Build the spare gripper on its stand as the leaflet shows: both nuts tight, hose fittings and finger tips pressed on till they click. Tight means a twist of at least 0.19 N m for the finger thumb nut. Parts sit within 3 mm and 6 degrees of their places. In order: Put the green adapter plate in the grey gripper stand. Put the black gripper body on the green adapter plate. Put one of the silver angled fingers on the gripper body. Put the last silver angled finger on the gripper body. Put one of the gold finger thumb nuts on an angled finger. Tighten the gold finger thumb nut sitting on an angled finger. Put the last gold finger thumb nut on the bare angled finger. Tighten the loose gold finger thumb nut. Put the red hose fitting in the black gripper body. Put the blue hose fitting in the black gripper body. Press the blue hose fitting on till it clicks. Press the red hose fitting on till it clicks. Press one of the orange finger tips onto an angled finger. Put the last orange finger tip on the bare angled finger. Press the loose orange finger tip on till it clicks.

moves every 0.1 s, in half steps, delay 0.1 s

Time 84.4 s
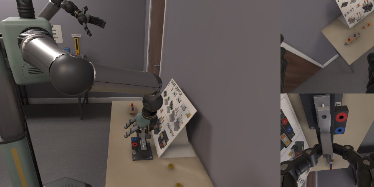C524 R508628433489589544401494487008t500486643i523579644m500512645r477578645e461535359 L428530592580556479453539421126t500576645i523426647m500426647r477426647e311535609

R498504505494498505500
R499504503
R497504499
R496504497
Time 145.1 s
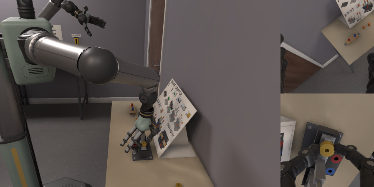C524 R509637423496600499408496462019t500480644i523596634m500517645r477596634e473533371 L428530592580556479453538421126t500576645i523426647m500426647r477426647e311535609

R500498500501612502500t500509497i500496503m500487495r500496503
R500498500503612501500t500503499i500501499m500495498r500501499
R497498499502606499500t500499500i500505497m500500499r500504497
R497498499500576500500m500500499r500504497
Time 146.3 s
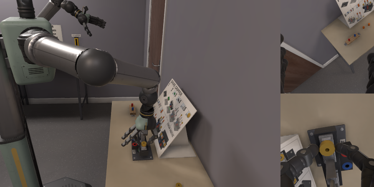C524 R509637423495600500401496488025t500477644i523593637m500520646r477595635e473533371 L428530592580556479453539421126t500576645i523426647m500426647r477426647e311535609

R497500499500396500500t500503499i500506495m500496499r500505496
R500500500500424500500t500501500i500503497m500499500r500503498
R497500499500462500500t500503499m500497499
R497498499500526500500t500508498i500499500m500490497r500498502e502492504
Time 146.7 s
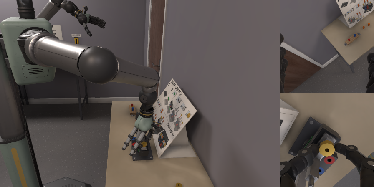C524 R509637423497600497434496425022t500479645i523601630m500519646r477603629e474532372 L428530592580556479453538421126t500576645i523426647m500426647r477426647e311535609

R499498498500582500500t500512496i500497503m500483494r500495504
R499498498500608500500t500513495i500495504m500481493r500492506
R497498499500610500500i500494504r500493505
R497498499500610500500t500512496i500494504m500483493r500494505
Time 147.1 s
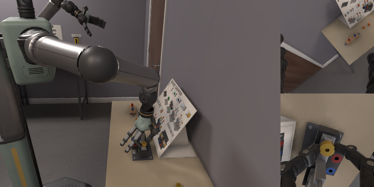C524 R509637423496600499408496462019t500481645i523596635m500517646r477597634e473532371 L428530592580556479453538421126t500576645i523426647m500426647r477426647e311535609

R499498498503610501500t500509497m500487495r500496503
R499498498503612501500t500503499i500502499m500496499r500500499e493502490
R497498499500606500500t500499500i500504497m500501500 Le507502501
R497498499500578500500i500503498r500505496
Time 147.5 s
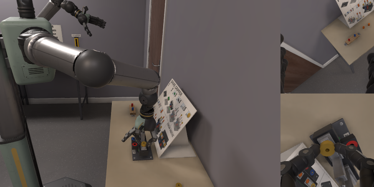C524 R509637423496600502410495543020t500481645i523592638m500518646r477590639e471534369 L428530592580556479453538421126t500576645i523426647m500426647r477426647e311535609

R498498501500538500500t500499500
R497498499500474500500t500499500m500500499
R497498499500418500500t500497500m500502500
R499498498500394500500e513492512
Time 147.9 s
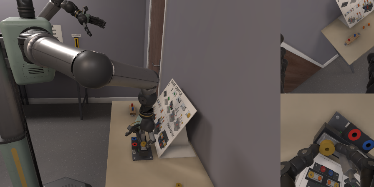C524 R509637423497600503423496564023t500478645i523593637m500520646r477590639e471534368 L428530592580556479453538421126t500576645i523426647m500426647r477426647e311535609

R499498498499390498500i500503498m500502500r500506495
R500498500499388498500i500504497m500502500r500508494
R497500499500396500500i500504496
R497500499500436500500i500505496
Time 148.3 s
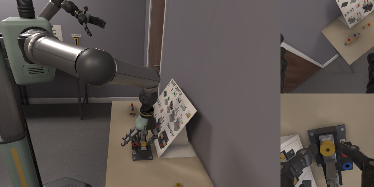C524 R509637423496600500401496488028t500476645i523595635m500522646r477592638e473533370 L428530592580556479453538421126t500576645i523426647m500426647r477426647e311535609

R497498499500478500500r500504497e505492506 Le499498503
R497498499500496500500r500504497
Ri500504496r500504496
Ri500503497r500504496
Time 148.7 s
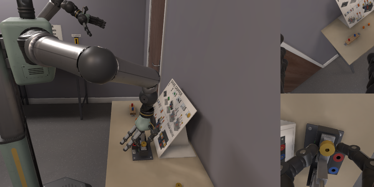C524 R509637423495600499408495460029t500476645i523599632m500523646r477599633e473532371 L428530592580556479453538421126t500576645i523426647m500426647r477426647e311535609

R499500498499494498500t500502500m500499500
R497500499499454498500t500505500m500496500
R496500500499418498500
R497498499498428501500t500501500m500499500
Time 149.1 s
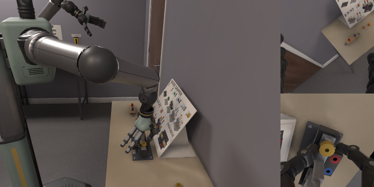C524 R509637423496600498420496440024t500478645i523599632m500521646r477599633e473532371 L428530592580556479453538421126t500576645i523426647m500426647r477426647e311535609

R497498499498466501500t500503499i500503498m500495499r500503497
R497498499500528500500t500508497i500499500m500488496r500501500
R497498499502582499500t500512495i500496503m500482493r500497502
R499498498502606499500i500494505r500495504e495502496
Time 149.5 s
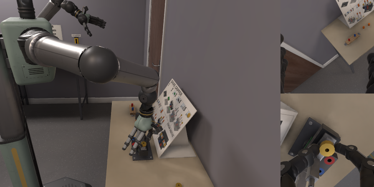C524 R509637423496600497423495436020t500480645i523599632m500518646r477598633e474532372 L428530592580556479453538421126t500576645i523426647m500426647r477426647e311535609

R499498498500610500500t500513496i500494505m500483494r500494505
R500498500501610502500t500512496i500493505r500493505
R498498501503610501500t500509497i500496503m500487495r500496503
R497498499502610499500t500502499i500502499m500495498r500502499
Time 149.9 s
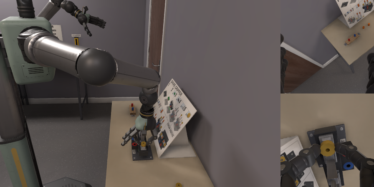C524 R509637423495600501401495514019t500481644i523592638m500518646r477591639e473533371 L428530592580556479453538421126t500576645i523426647m500426647r477426647e311535609

R499498498500604500500t500499500i500505497m500499500r500505497e494500492
R498498496501576502500t500499500m500500499
R499498498500538500500t500499500
R497500499500474500500t500498500m500500499
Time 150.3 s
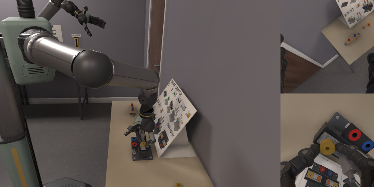C524 R509637423497600504429495571022t500480644i523595636m500520646r477594636e471534368 L428530592580556479453538421126t500576645i523426647m500426647r477426647e311535609

R497500499500418500500t500497500m500501500
R499498498499394498500
R499498498499388498500t500499500e512490514 Le501500502
R497498499499388498500
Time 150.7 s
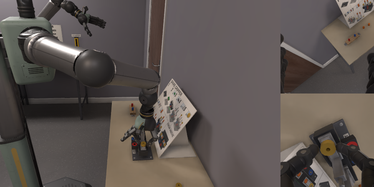C524 R509637423496600501402496520026t500477644i523596635m500521646r477595636e472534369 L428530592580556479453538421126t500576645i523426647m500426647r477426647e311535609

R498498501499398498500
R497500499498436501500
hold
Ri500502498r500503498
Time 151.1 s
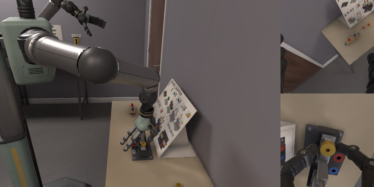C524 R509637423495600498408495461026t500477644i523596635m500521646r477595636e473533371 L428530592580556479453539421126t500576645i523426647m500426647r477426647e311535609

Rt500499500i500505496m500501500r500505496
R497498499502496499500i500505495r500505495
R497498499502480499500i500504496r500504496
R497498499499464498500t500501501i500502498m500499501r500504497
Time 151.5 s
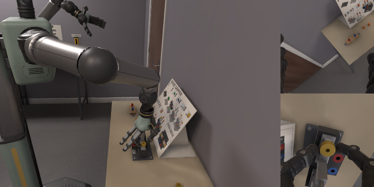C524 R509637423496600498409495458028t500477644i523600632m500522646r477599632e473533371 L428530592580556479453538421126t500576645i523426647m500426647r477426647e311535609

R497498499499458498500t500504501m500496501
R496498500502462499500
Rt500505500m500494500
R497498499500500500500t500501500m500497500
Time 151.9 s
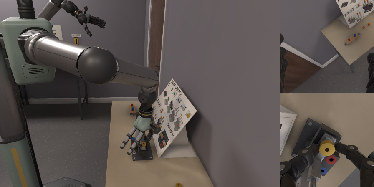C524 R508637423497600498424496435023t500479645i523600632m500519647r477603629e473533371 L428530592580556479453538421126t500576645i523426647m500426647r477426647e311535609

R499498498500506500500t500515494i500501499m500478490r500497502
R499498498500508500500t500528486i500498501m500460476r500495505
R497498499500508500500t500536478i500495504m500451463r500494505
R497498499500510500500t500536478i500494504r500494505
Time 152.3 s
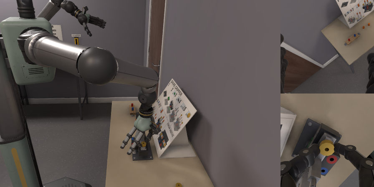C524 R509637423496600498422496438018t500481645i523597634m500516646r477599632e473533371 L428530592580556479453538421126t500576645i523426647m500426647r477426647e311535609

R499496498500524500500t500536478i500496503m500451462r500494505
R499496498500538500500i500498502m500450462r500493505e501494502
R497496499500542500500t500535479r500493505
R497496499500540500500
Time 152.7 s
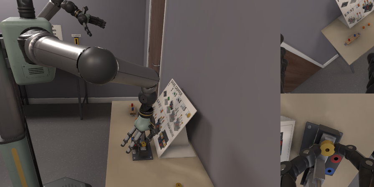C524 R509637423496600498411496455017t500482644i523589640m500517646r477592638e473532371 L428530592580556479453538421126t500576645i523426647m500426647r477426647e311535609

R497496499502526499500i500499500r500495503
Ri500498501r500497502
Ri500496502
R497498499500502500500i500495503r500498501
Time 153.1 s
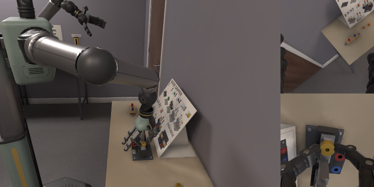C524 R509637423496600500405496469017t500482644i523588640m500516646r477587641e473533370 L428530592580556479453538421126t500576645i523426647m500426647r477426647e311535609

Ri500495503r500499500
R497496499500504500500
R497496499500514500500i500497501r500498501
R497496499499522498500r500496502
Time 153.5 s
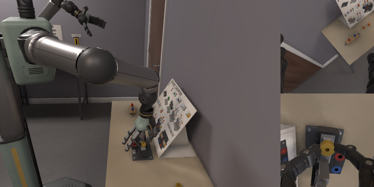C524 R509637423496600499404496471017t500482644i523583643m500516646r477585642e473533371 L428530592580556479453538421126t500576645i523426647m500426647r477426647e311535609

R497496499499518498500
Ri500497501r500497501
Rr500497501
hold
Rr500498501
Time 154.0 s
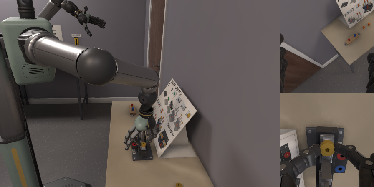C524 R509637423496600499402496480017t500482644i523579645m500516646r477579645e473533371 L428530592580556479453538421126t500576645i523426647m500426647r477426647e311535609

hold
hold
R497494499
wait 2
R497496499500512500500
R497496499502520499500
R497496499502514499500
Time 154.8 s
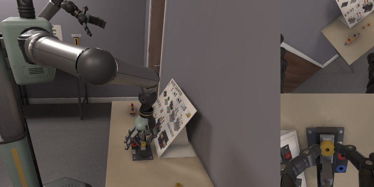C524 R509637423496600499401496485017t500482644i523579645m500516646r477578645e473533370 L428530592580556479453538421126t500576645i523426647m500426647r477426647e311535609

hold
hold
R497496499500512500500
R497496499500520500500
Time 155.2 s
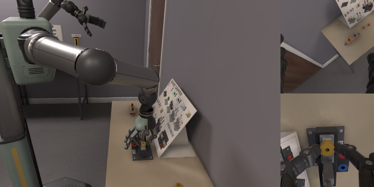C524 R509637423496600500401496489017t500482644i523579645m500517646r477578645e472533370 L428530592580556479453538421126t500576645i523426647m500426647r477426647e311535609

R497496499500516500500
hold
hold
R497496499500498500500t500527486m500459474
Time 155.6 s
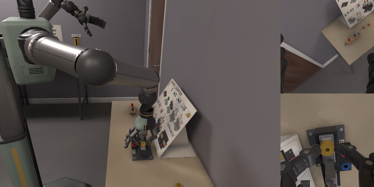C524 R509637423496600500400496497017t500482644i523579645m500517646r477578645e472533370 L428530592580556479453538421126t500576645i523426647m500426647r477426647e311535609

R497496499500494500500t500510497m500484494
Rt500499500m500500501
Rm500501500
Rt500500499
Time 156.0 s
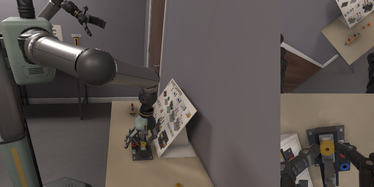C524 R509637423495600500400496494021t500480645i523579645m500518647r477578645e472533370 L428530592580556479453538421126t500576645i523426647m500426647r477426647e311535609

Rt500500499m500500499
R497498499t500498499m500502499
Rt500497499m500504499
Rt500497500m500503500
hold
